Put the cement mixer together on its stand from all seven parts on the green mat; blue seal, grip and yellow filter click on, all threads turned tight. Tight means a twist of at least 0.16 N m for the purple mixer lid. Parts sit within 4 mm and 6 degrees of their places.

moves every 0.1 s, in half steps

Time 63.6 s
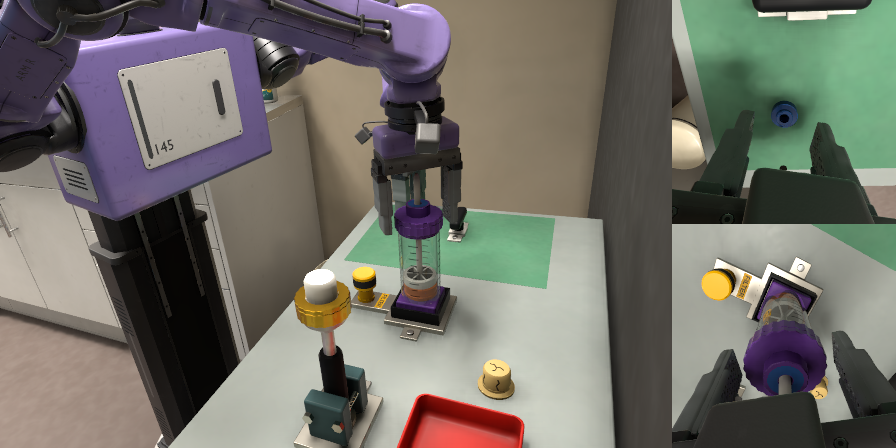C526 R520574393500600500596500528077e443492373 L527601464500600500439500421049e522520544

R500500500500366500500
R500500500500366500500e499508490
R500500500500366500500
R500500500500366500500
R500500500500366500500
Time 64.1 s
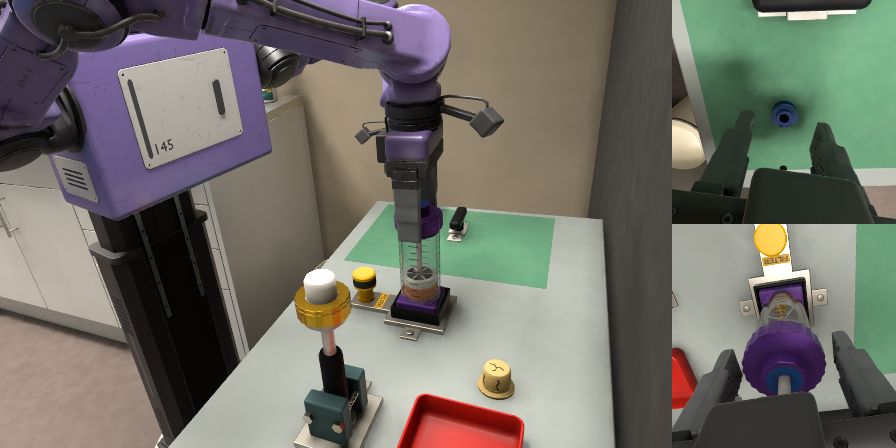C526 R520574393500600500530500595077e443494370 L527601464500600500439500421049e522520544

R499498498500366500500
R499500498500366500500
R498500501500366500500
R498500501500366500500e501506496
R500500500500366500500
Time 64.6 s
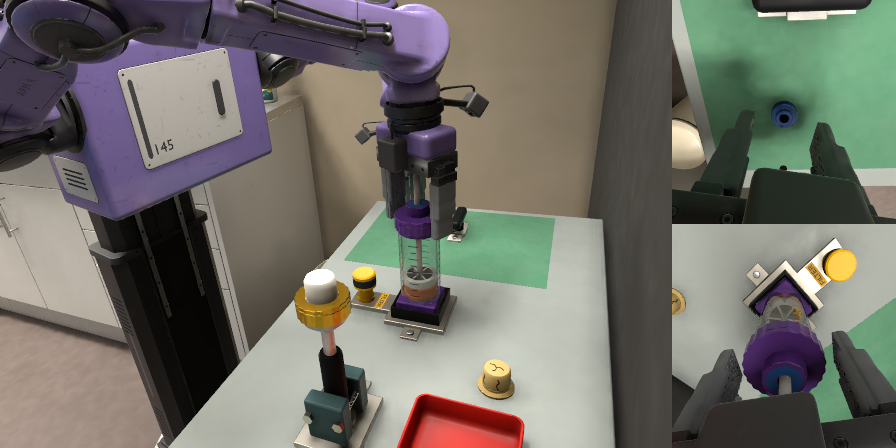C526 R520574393500600500437500578077e443496368 L527601464500600500439500421049e522520544

R500500500501368502500
R500500500500368500500
R500500500500366500500
R500500500500366500500
R500498500501366502500
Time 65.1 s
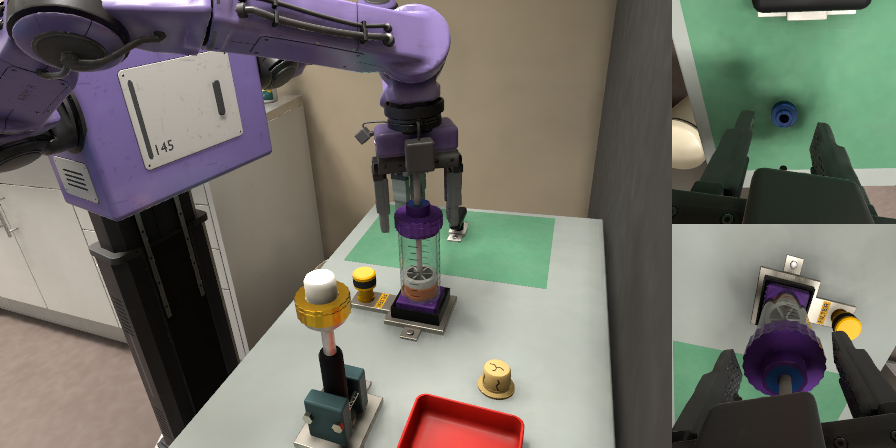C526 R520574393500600500400500492077e443498366 L527601464500600500439500421049e522521544

R500500500501366502500
R500500500500374500500e502502499
R500500500500410500500
R500500500500452500500
R498500501
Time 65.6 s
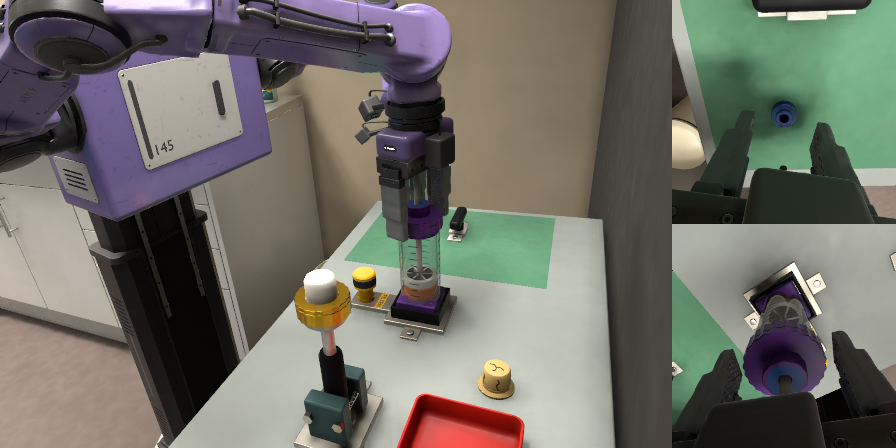C526 R520574393500600500429500430077e443499366 L527601464500600500439500421049e522521544

R498500501500498500482
hold
hold
hold
R500498500500508500500
R500500500500544500496
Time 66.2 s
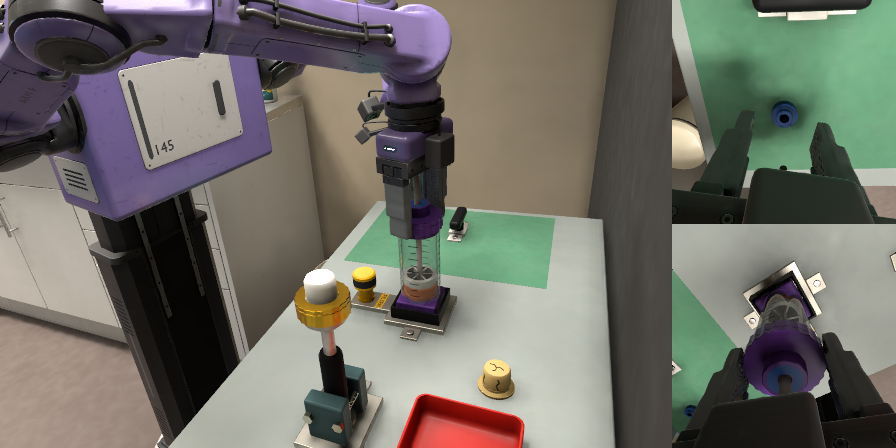C526 R520574393500600500428500430063e443499366 L527601464500600500439500421049e522521544

R500500500500588500500
R500500500500622500500
R500500500500634500500
R500500500500636500500e500490508
R500500500500638500500
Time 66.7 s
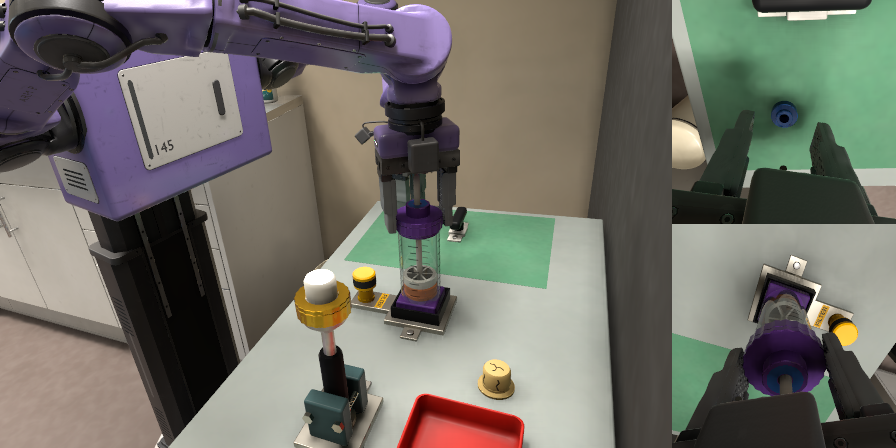C526 R520574393500600500400500502062e443498367 L527601464500600500439500421049e522521544

R500500500500638500500
R500500500500638500500
R500500500500638500500
R500500500500638500500
R500500500498638501500e499488511
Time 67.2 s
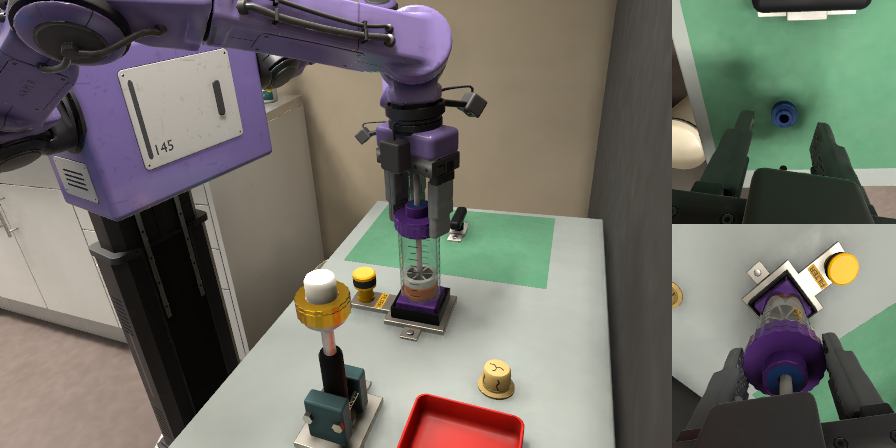C526 R520574393500600500448500586062e443497368 L527601464500600500439500421049e522521544

R498500501498638501500
R498500501498638501500
R498500501500638500500
R500500500500638500500e499488513
R500500500500638500500
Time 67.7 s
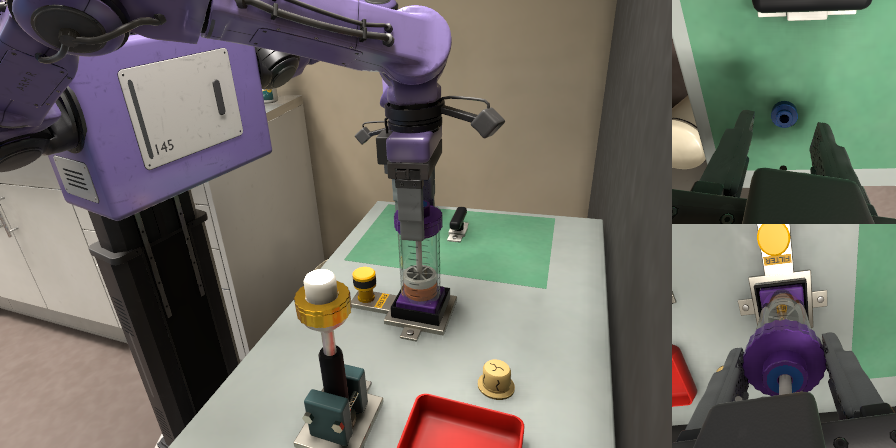C526 R520574393500600500545500589062e443495370 L527601464500600500439500421049e522520544

R500500500500638500500
R500500500500638500500
R500500500500636500500
R500500500500638500500e502484520
R500500500500638500500
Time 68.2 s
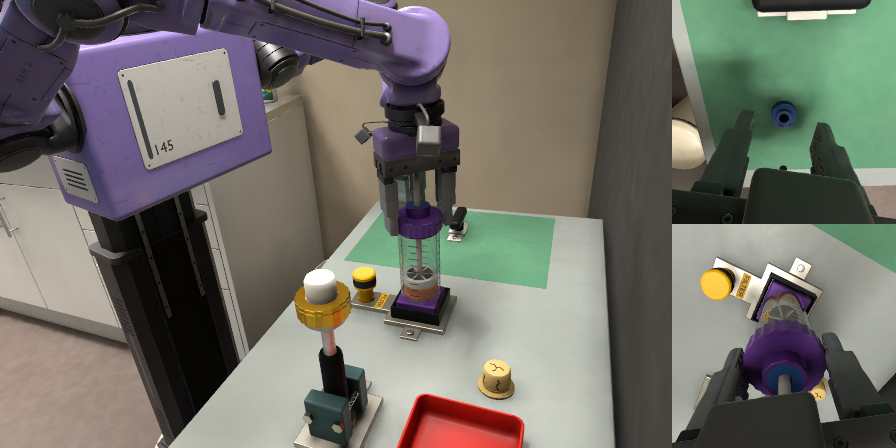C526 R520574393500600500600500510062e443492373 L526601464500600500439500421049e522521544

R500500500500638500500
R500500500500638500500
R500500500500630500500
R500500500500592500500
R500500500500548500500
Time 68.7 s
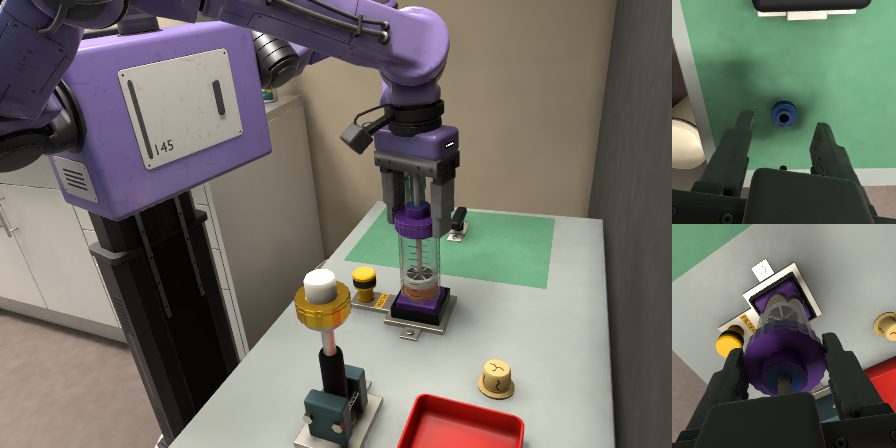C526 R520574393500600500566500425062e443489377 L527601464500600500439500421049e522520544

hold
hold
hold
R500500500500500500515
hold
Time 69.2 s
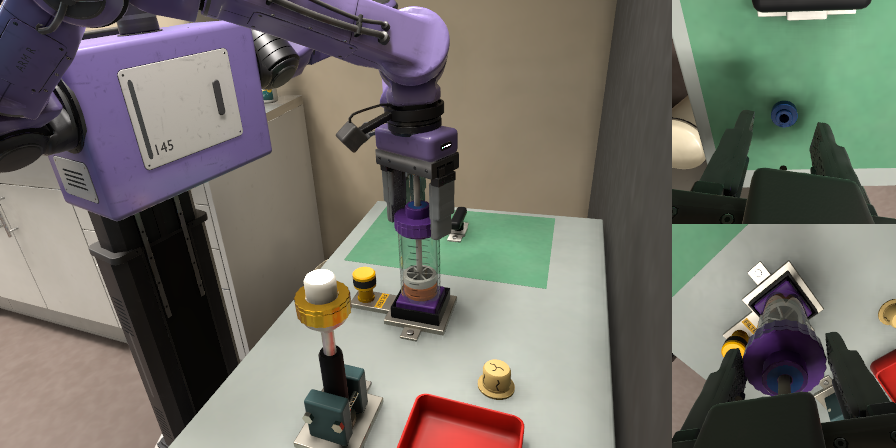C526 R520574393500600500561500421078e443489377 L527601464500600500439500421049e522520544

hold
hold
R500498500500494500500
R500498500500458500500
R500500500500414500500e500506492
R500500500500380500500
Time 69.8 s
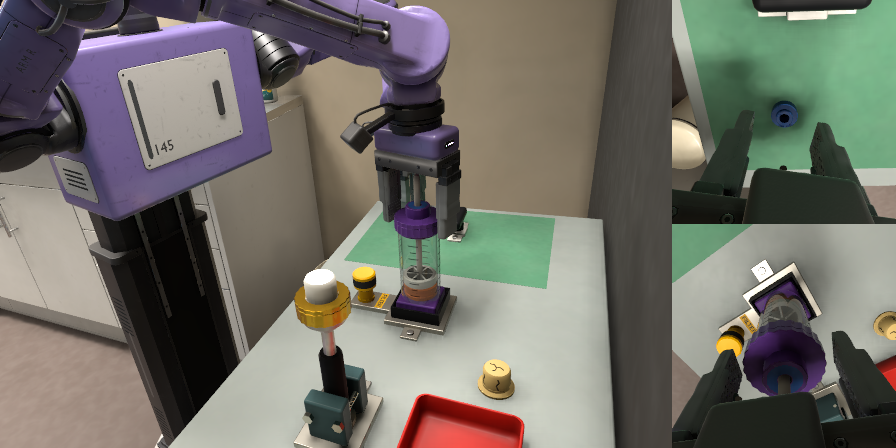C526 R520574393500600500575500434077e443490376 L527601464500600500439500421049e522521544

R498500501500368500500
R498500501500368500500
R498500501500366500500
R499500498500366500500
R500500500500366500500
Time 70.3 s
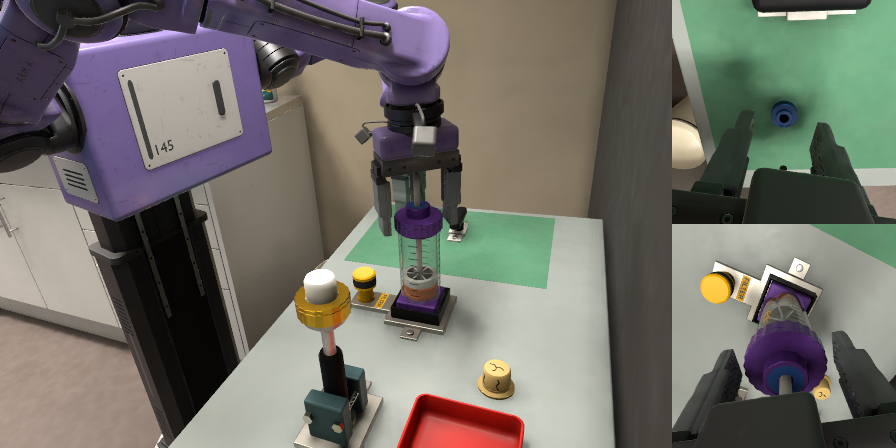C526 R520574393500600500597500525077e443493372 L527601464500600500439500421049e522521544

R500500500500366500500e502510491
R500500500500366500500
R500500500500366500500
R500500500500366500500
R500500500500366500500
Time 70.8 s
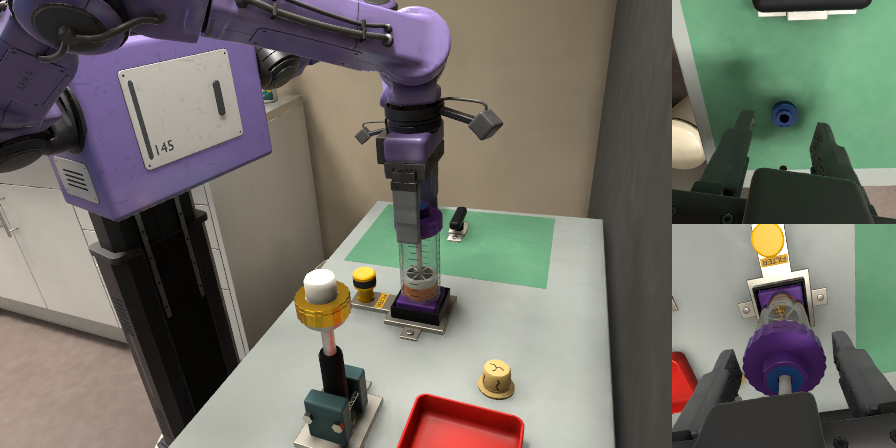C526 R520574393500600500533500594077e443495370 L527601464500600500439500421049e522521544

R499500498500366500500
R500500500500366500500
R500500500500366500500e501504496
R498500501500366500500
R500500500500366500500
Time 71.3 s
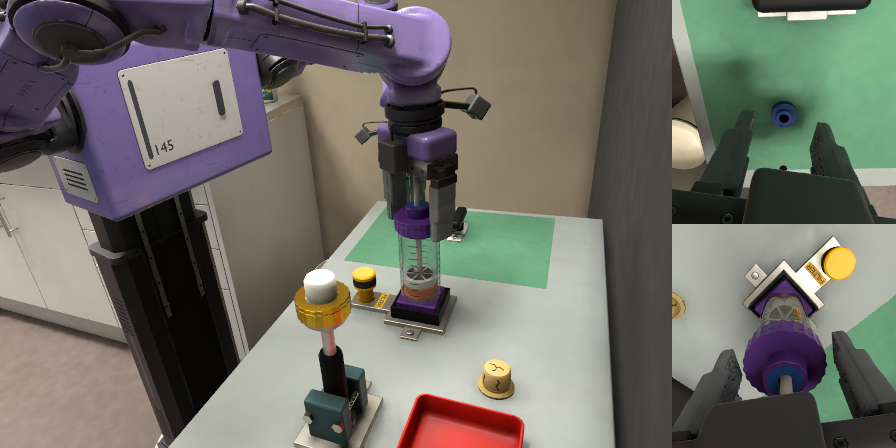C526 R520574393500600500440500580077e443497368 L527601464500600500439500421049e522520544

R500500500500368500500
R500500500500368500500
R499498498500366500500
R498498501500366500500
R500500500500366500500
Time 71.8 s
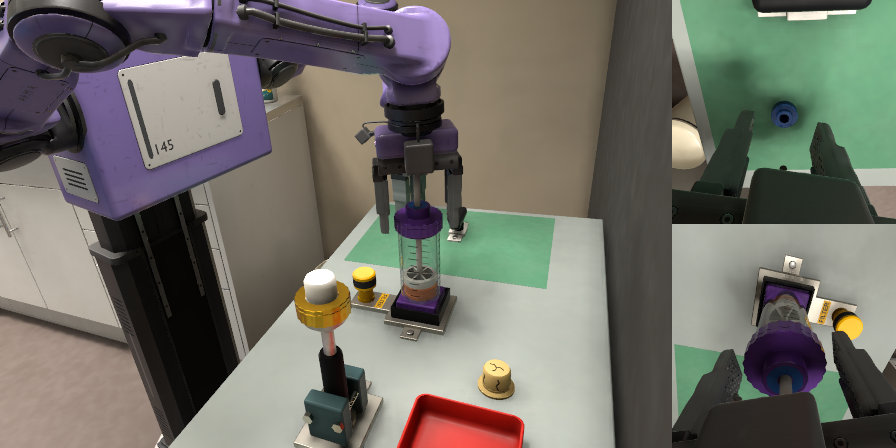C526 R520574393500600500400500495077e443499366 L527601464500600500439500421049e522520544

R500500500500374500500
R500500500500410500500
R500500500500452500500
Re502496506
R500500500500498500482
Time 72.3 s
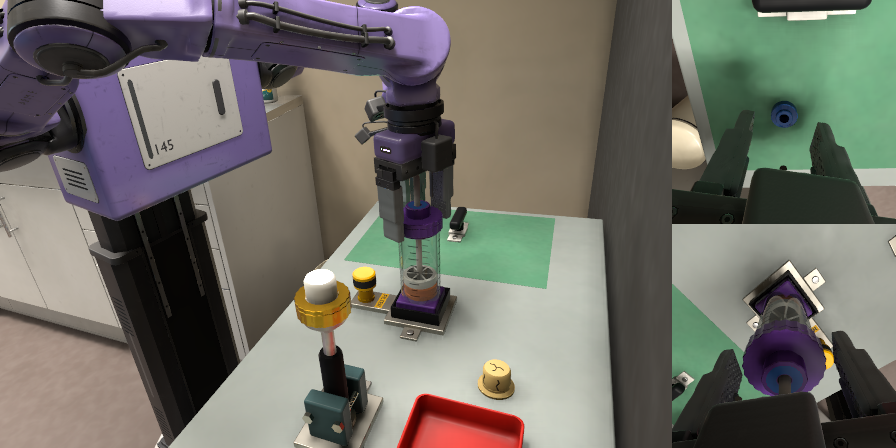C526 R520574393500600500421500439077e443500365 L527601464500600500439500421049e522520544

hold
hold
hold
R500498500500506500500
R500500500500542500496
R500500500500584500500
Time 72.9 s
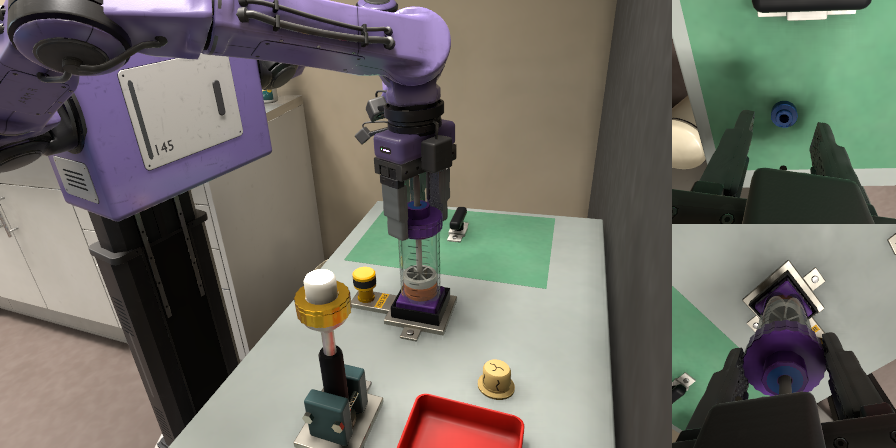C526 R520574393500600500417500444063e443499366 L527601464500600500439500421049e522521544

R500500500500616500500
R500500500500628500500
R500500500500630500500
R500500500500630500500e500490508
R500500500500630500500
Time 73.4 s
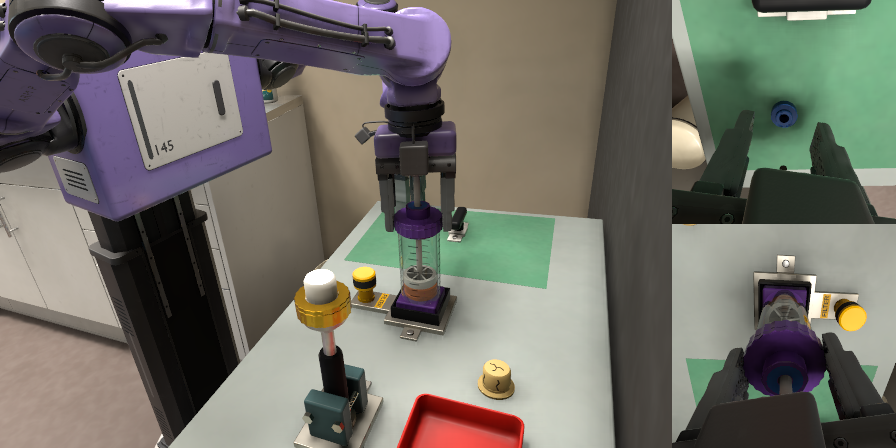C526 R520574393500600500404500529062e443498367 L527601464500600500439500421049e522521544

R500500500500630500500
R500500500500632500500
R500500500500632500500
R500500500500632500500e498488509
R500500500500630500500
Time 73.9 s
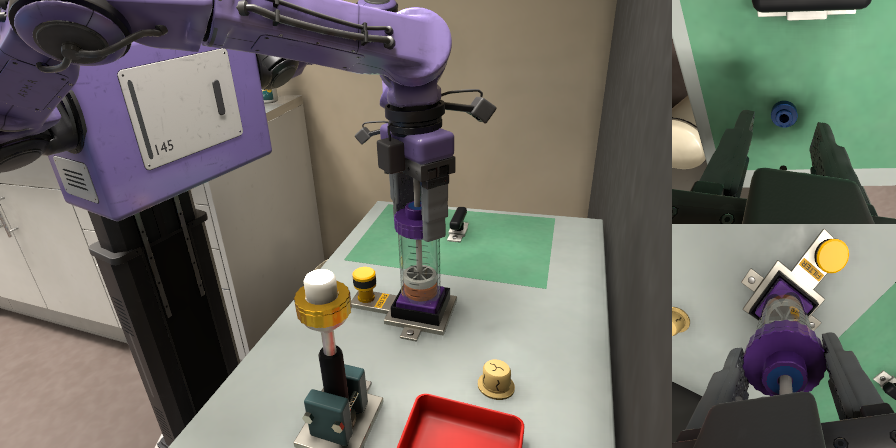C526 R520575393500600500469500595062e443497368 L527601464500600500439500421049e522520544

R500500500500630500500
R500500500500630500500
R500500500500630500500
R500500500500630500500e499488513
R500500500500630500500
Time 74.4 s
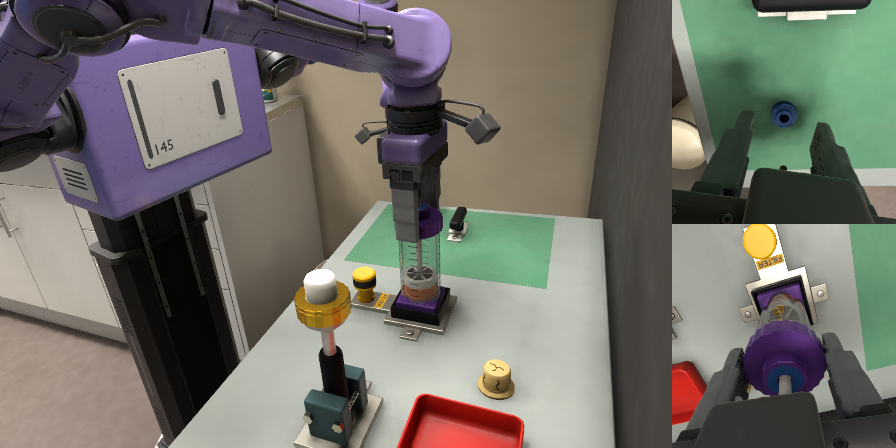C526 R520575393500600500560500580062e443495370 L527601464500600500439500421049e522520544

R500500500500632500500
R500500500500632500500
R500500500499632498500
R500500500499630498500e499484517
R500500500500626500500
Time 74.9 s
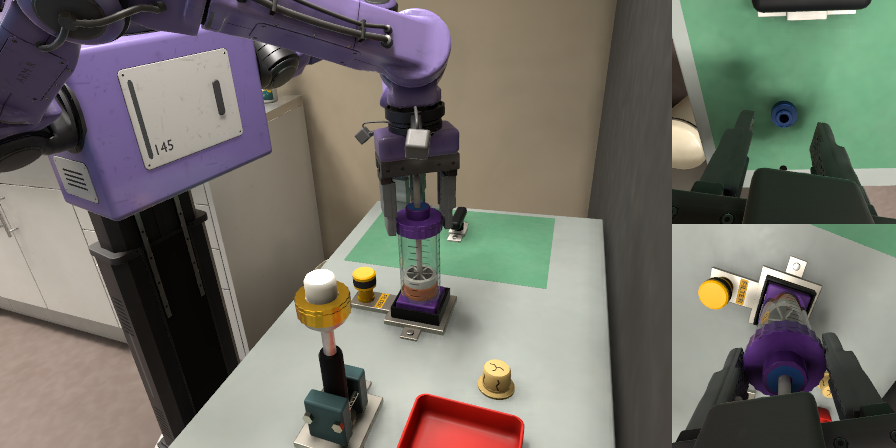C526 R520575393500600500600500497062e443492373 L527601464500600500439500421049e522520544

R500500500500610500500
R500500500500594500500
R500500500500580500500
R500498500500574500500
R500498500500572500500
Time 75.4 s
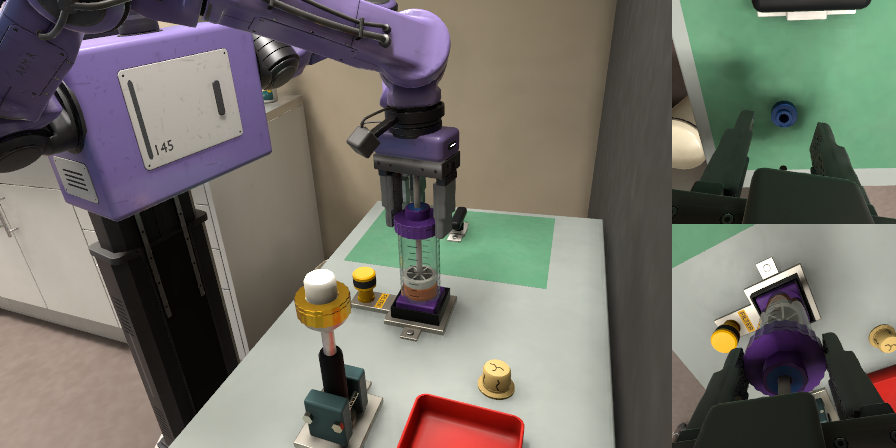C526 R520575393500600500575500434063e443490376 L527601464500600500439500421049e522521544

R500498500500570500500
R500500500500550500500
hold
hold
hold
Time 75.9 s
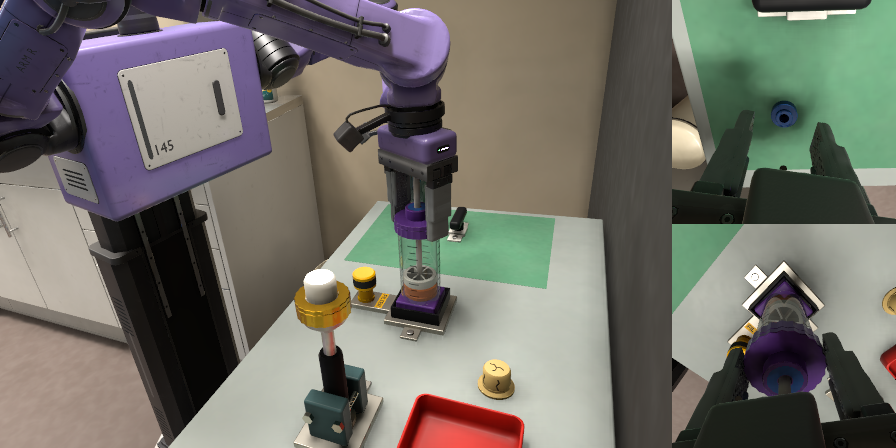C526 R520575393500600500551500414063e443489377 L527601464500600500439500421049e522521544

R498500501500504500500
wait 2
R498500501500502500519 L500518500
L500534500
L500546500
L500542500
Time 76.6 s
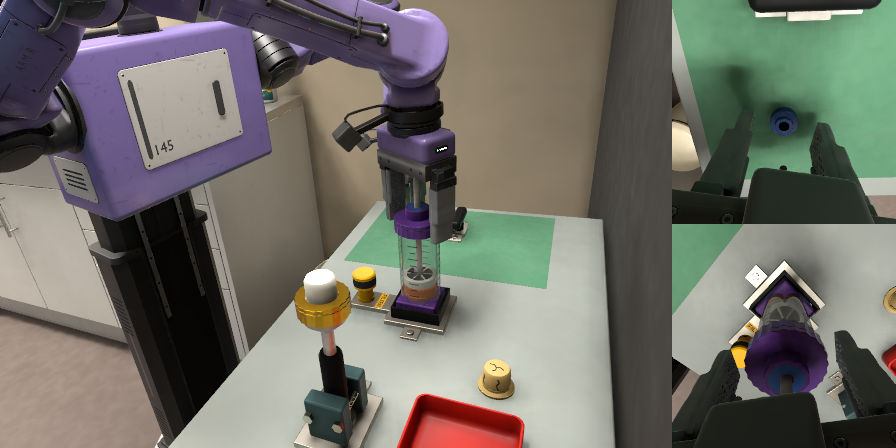C526 R519575393500600500551500414082e443489377 L527605464500600500439500421049e524520542

R501500498500502500500 L500528500
hold
hold
L500498500501500502460
L499498498501500502460
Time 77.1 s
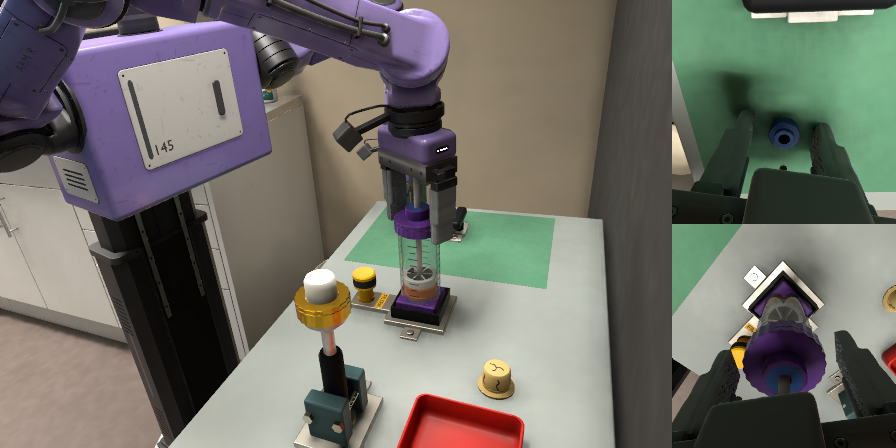C526 R520575393500600500550500413082e443489377 L527609464500600500439500421047e524520541

L499500498500500500460
L500500500500500500477
hold
hold
L500500500
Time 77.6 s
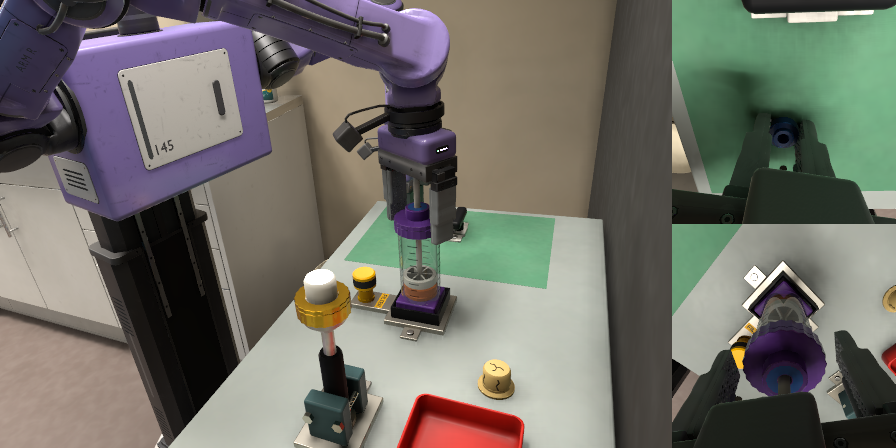C526 R520575393500600500550500413082e443489377 L527609464500600500439500421023e525520541

hold
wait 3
R500478500 L498482492
R500452500 L497462480e504488493
R500416500 L496434457
R498398501500500500513 L492418436
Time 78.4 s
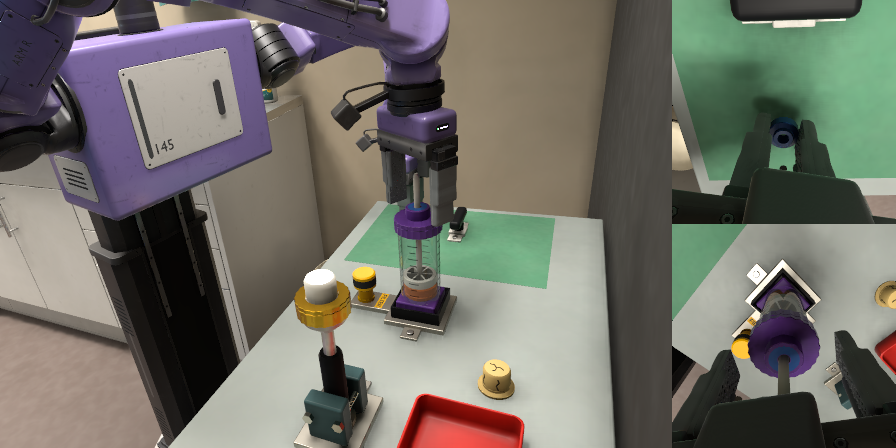C526 R520566393500600500550500413082e441487377 L526602460500600500439500421023e525518539

R498396499 L491406417
R492412492e475468515 L491404407
R473438470 L491404403
R451458445 L491404403
R432476421500494500500 L490404403e499436415
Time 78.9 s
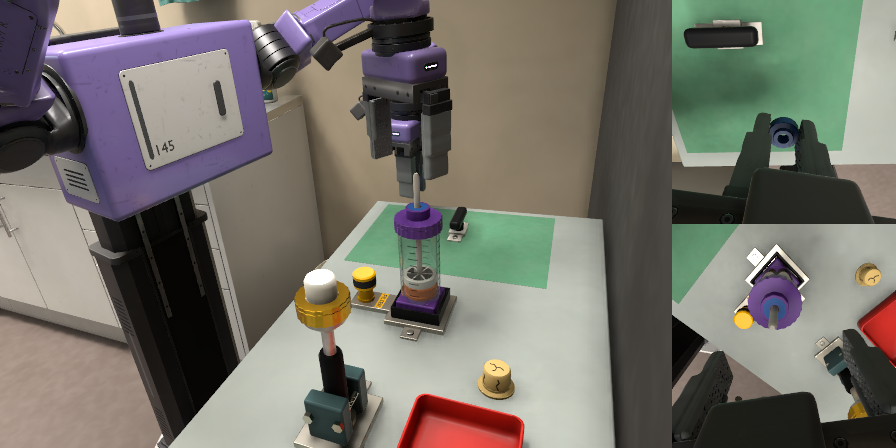C526 R515551388500600500550500413094e434479378 L525582441500600500439500421023e529502522

R420488408500488500500 L489406401e495442416
R416494401501478502500 L489408401e491448415
R414498401499470502500 L491410401e484450413
R415498403499464502500 L491410401e480456414
R415498403498466501500 L491410401e475460411
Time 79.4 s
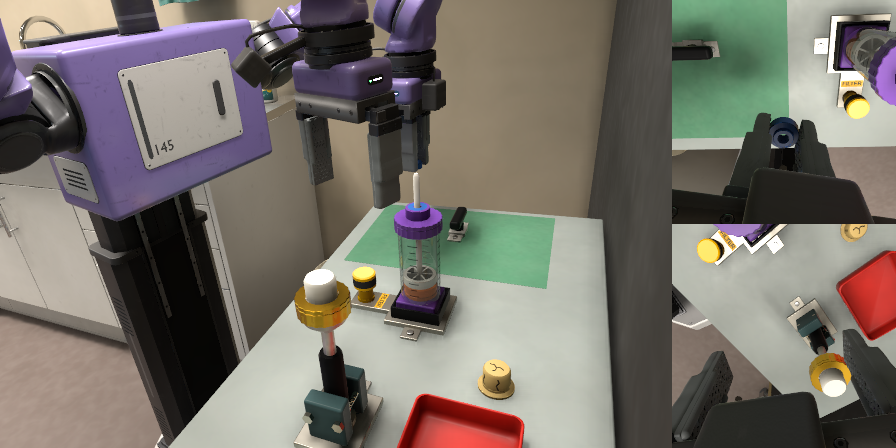C526 R497549367500600500565500424094e417474365 L523562420500600501439500421023e526490503

R417498403500476500500 L488414397e473466410
R420498406 L489418395e467470405
R432500419 L489430393e467480403
R448500440 L490446399e467490405
R470500467 L492480421e479504425
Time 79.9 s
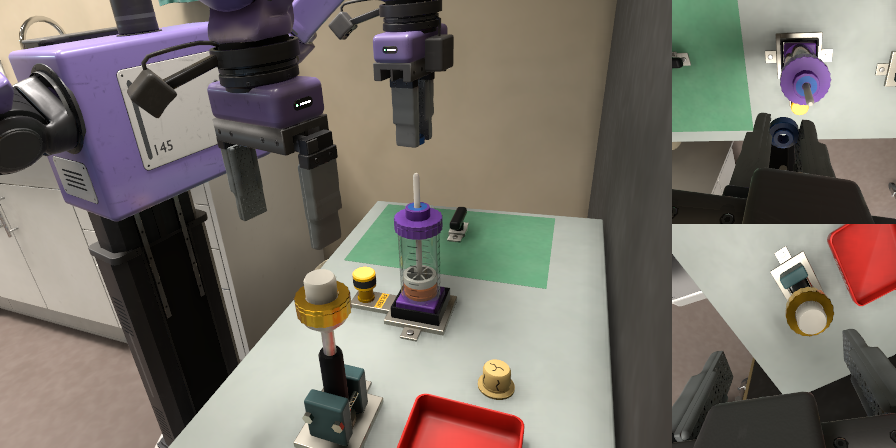C526 R483549350501600500571500429094e402475357 L520547397499600501439500421023e520484483

L496508449
L500520477
L502514493
hold
hold
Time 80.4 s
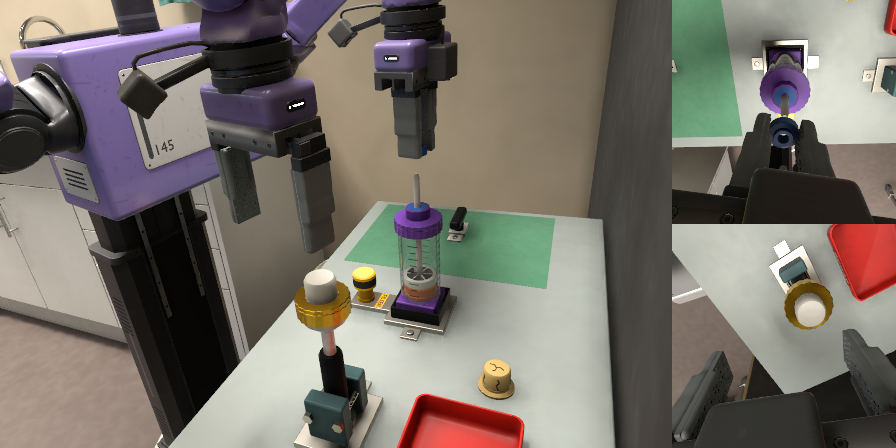C526 R482549349500600500571500429094e400475357 L520549393499600500439500421023e518486476

R499500498
L500502500
L498516501
L498532501
L496540501
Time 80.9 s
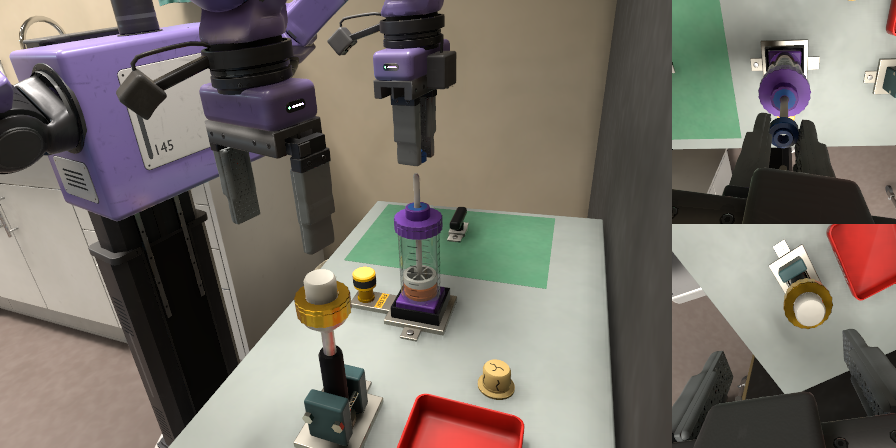C526 R482549349500600500571500429094e400475356 L519552393500600500439500421023e519486476

L498540501
L498540501
L500546500e511520495
L501552502e513522494
L500556500e513524494
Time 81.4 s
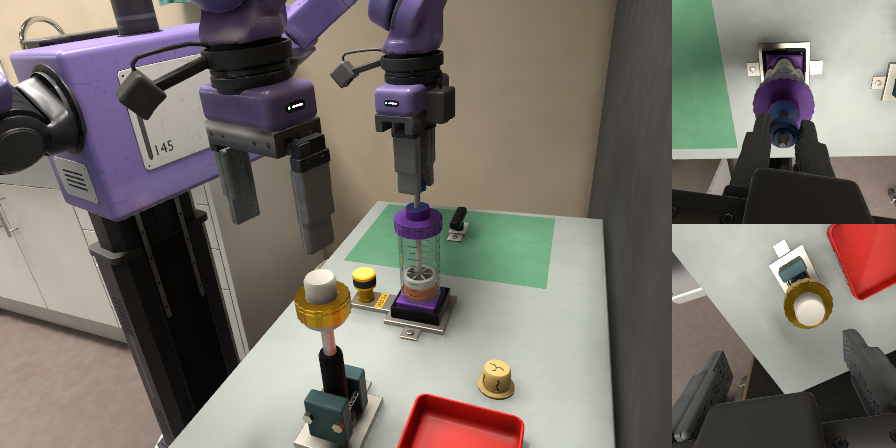C526 R482549349500600500571500429094e400475357 L519562393500600500439500421023e521490475

L500548500e510518493
L500540500499500498500e509516493
L500532500
L501530502
L501532502
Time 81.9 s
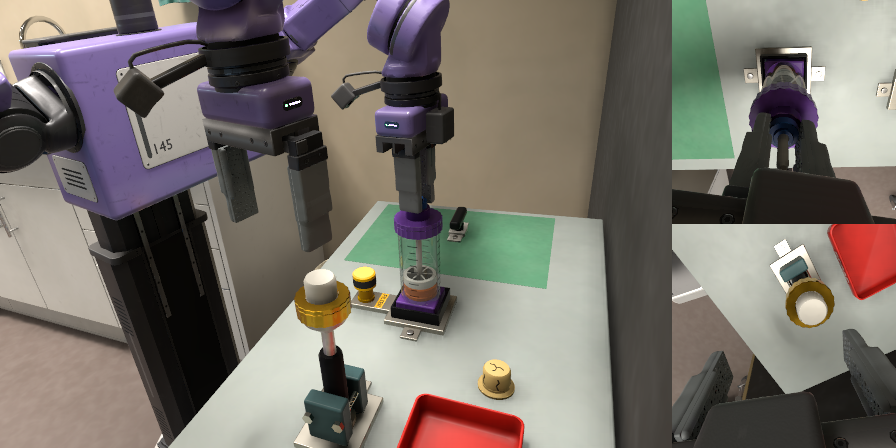C526 R481549350501600500571499429094e400475356 L519567393501600499439500421023e522492474

hold
L500520500
L500508500
L500500500
L500494500
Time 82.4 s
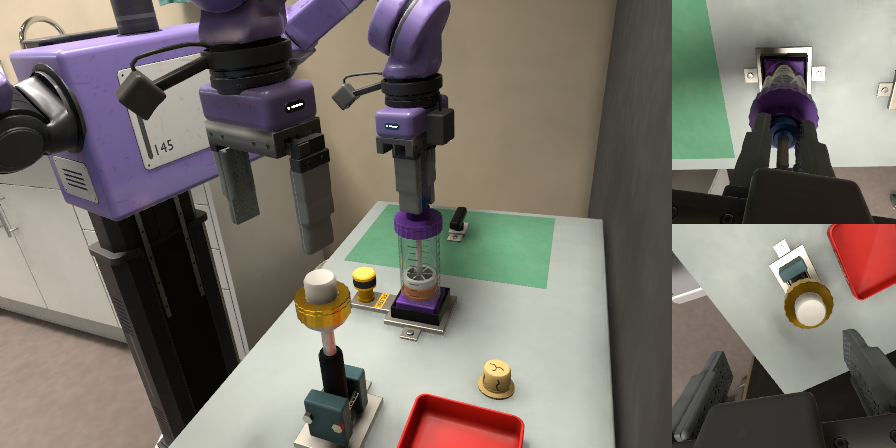C526 R482549349500600500571500429094e400475356 L519567393501600500439500421023e522492474

L500492500
hold
L499492502
hold
hold
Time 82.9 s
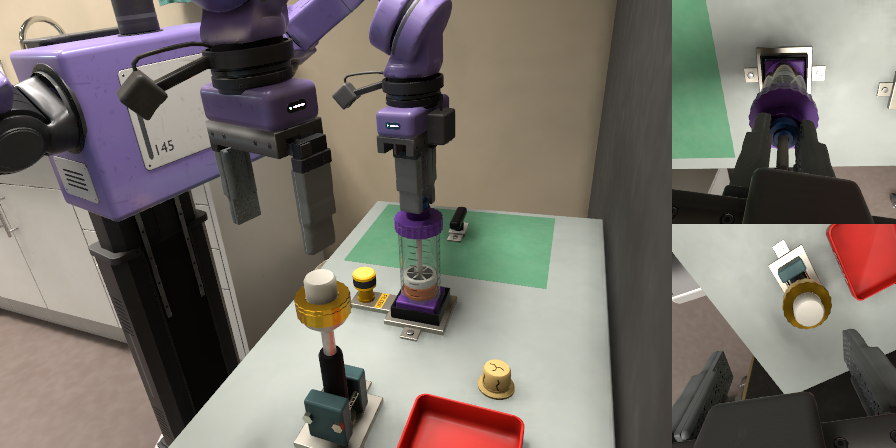C526 R482549349500600500571500429094e400475357 L519567393500600500439500421023e522492475

hold
L498492501501500502526
hold
L498494501
L499502502502500499500
L500492500
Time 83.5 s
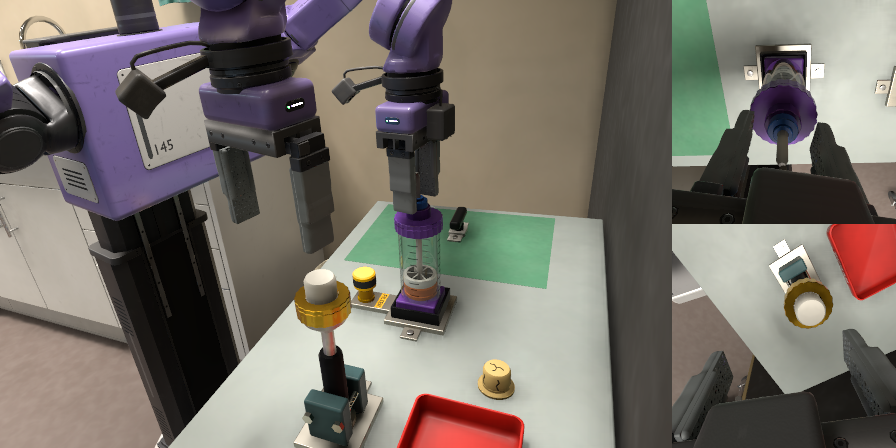C526 R482549349500600500571500429094e400475356 L519566393500600500439500421049e522491475

L500466500
L500440500e490482509
L498424501500502500500e489478511
L503424510500508500500e493480519
L514434527500522500500e501482533
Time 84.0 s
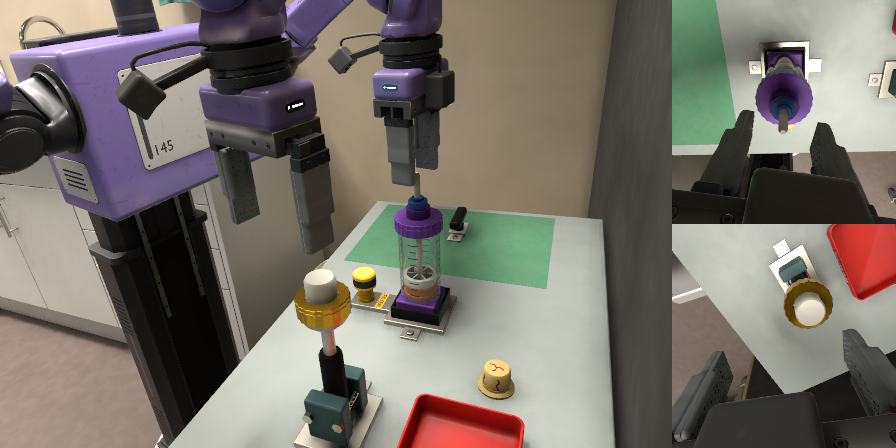C526 R482549349500600500571500429094e400475356 L519555393500600500438500421049e520488476

L524454549500534500493e515494554
L535482573500542500500e529508573
L541508586500546500500e536522585
L545528593500548500500e540532591
L542540592502550499500e537542589
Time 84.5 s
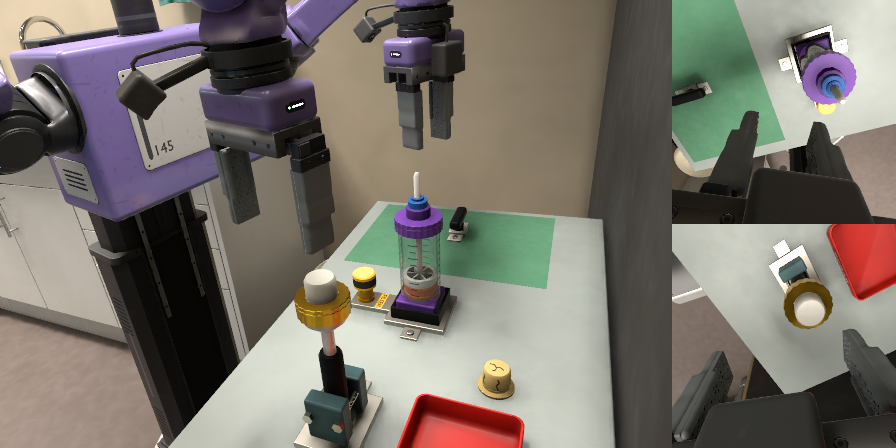C526 R482549349500600500571500429094e400475357 L526551407500600499418500443042e525489491

L542546590502550499500
L541550588502550499500
L541552586502548501500
L540556584502548501500
L538560583502548499500e512560580
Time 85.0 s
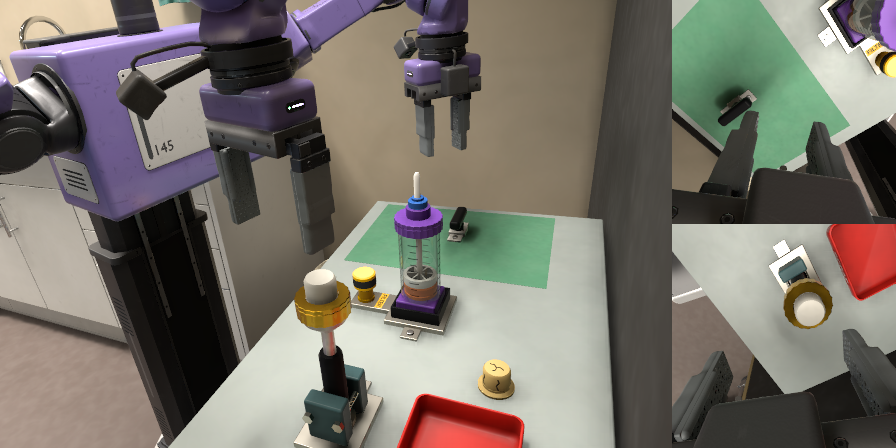C526 R482549349500600500571500429094e400475356 L535561426500600500403500476042e531500510

L537564581500548500500
L536566577500548500500
L535570573502550499500
L532576568502550499500
L527584561502550499500
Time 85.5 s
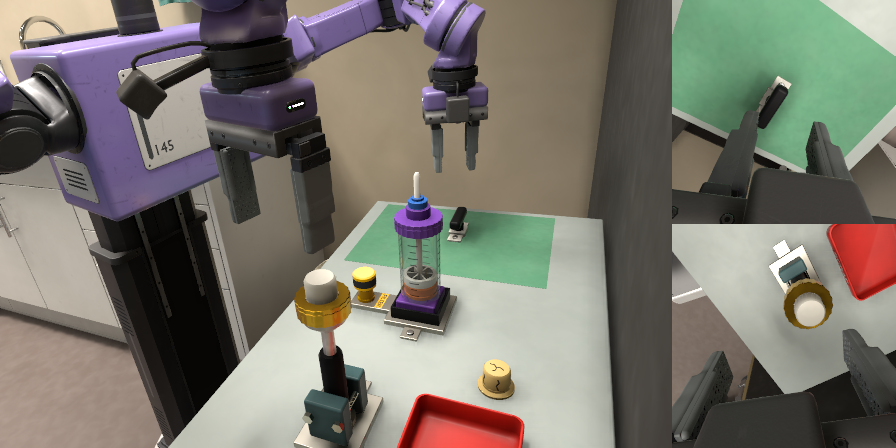C526 R482549349500600500571500429094e400475356 L543576442500600500401500512042e531512525

L522592550500548500500
L517588537500544500500
L510576522500536500500e501536510
L505554511500526500500
hold
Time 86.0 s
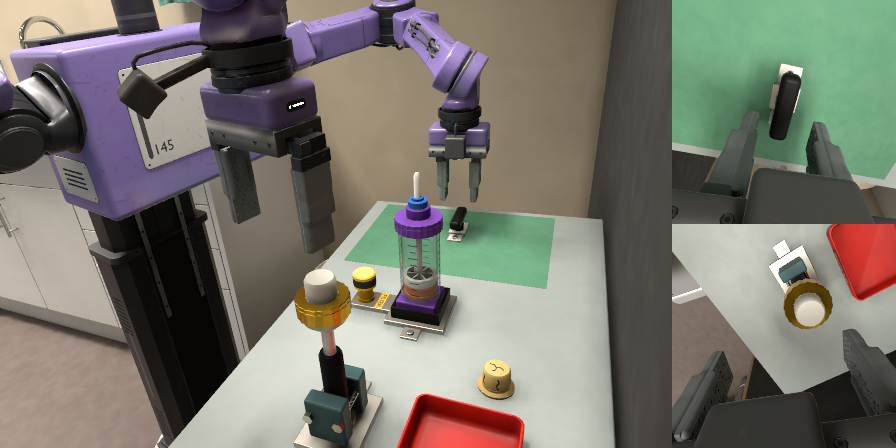C526 R482549349500600500571500429094e400475356 L546593450500600500409500541042e531521530

L500510500
hold
hold
L499522498
L499544496
L499558496
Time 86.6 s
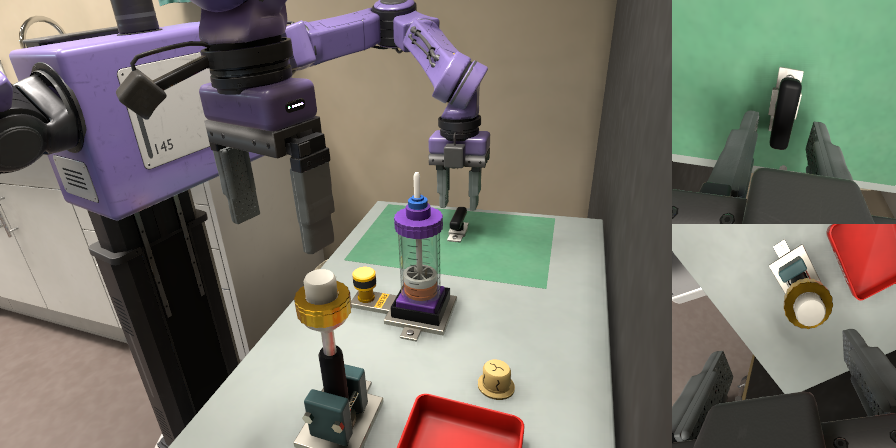C526 R482549349500600500571500429094e400475356 L546597449500600500410500543042e531522530

L499554498
L500534500499500498500
hold
hold
L498500501500500500460
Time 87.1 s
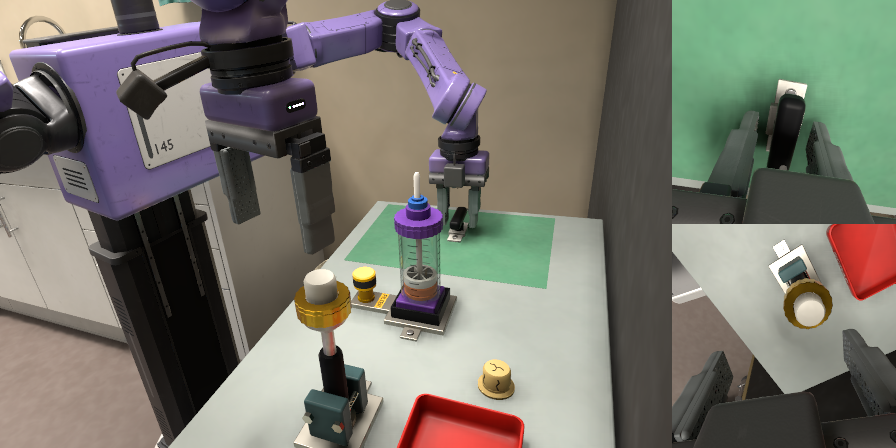C526 R482549349500600500571500429094e400475356 L546604449500600500410500543042e532523528

L500500500500500500460
L500500500500500500479
hold
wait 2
L500480500
L500458500
